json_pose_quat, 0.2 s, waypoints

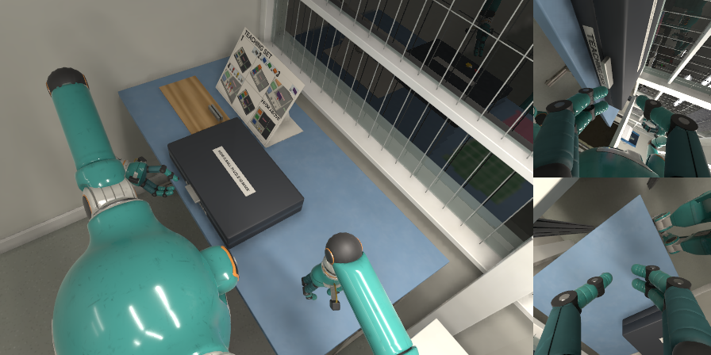R 359 -160 226, 1 0 -100, -86 50 -1, 26, tips 0 -22 145, 12 21 146, -12 21 146. L 199 415 106, 74 -59 -34, 40 -2 91, 39, tips 0 28 146, 12 -28 147, -12 -27 146. Base. Camera 5 -327 1129, 38 47 -80, 84 -54 7
{"right": {"position": [0.359, -0.160, 0.226], "rotation": [0.005, -0.498, 0.867, -0.002], "gripper": 0.026, "thumb": [0.000, -0.022, 0.145], "index": [0.012, 0.021, 0.146], "middle": [-0.012, 0.021, 0.146]}, "left": {"position": [0.199, 0.415, 0.106], "rotation": [0.543, 0.690, 0.439, 0.187], "gripper": 0.039, "thumb": [0.000, 0.028, 0.146], "index": [0.012, -0.028, 0.147], "middle": [-0.012, -0.027, 0.146]}, "base": [0.000, 0.000, 0.000]}

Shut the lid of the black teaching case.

{"right": {"position": [0.359, -0.160, 0.225], "index": [0.012, 0.020, 0.147]}, "left": {"position": [0.197, 0.418, 0.121], "rotation": [0.546, 0.689, 0.439, 0.187], "thumb": [0.000, 0.029, 0.146], "index": [0.012, -0.028, 0.146], "middle": [-0.012, -0.028, 0.146]}}
